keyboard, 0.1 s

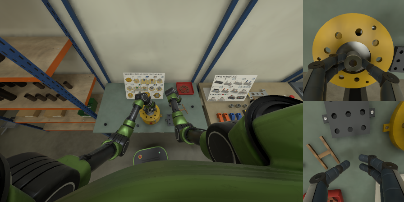R 223 907 463, -1 100 -1, -100 -1 2, 19, tips 0 -16 142, 12 20 145, -12 20 145. L -16 867 389, -5 100 0, 100 5 -4, 30, tips 0 24 145, 12 -23 146, -12 -22 146. Base. Head -11 60. Camera 1827, 0 87 50, 100 0 0

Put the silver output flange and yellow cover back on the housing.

R> d9 f1 w3 e1 z16 L> d1 x15
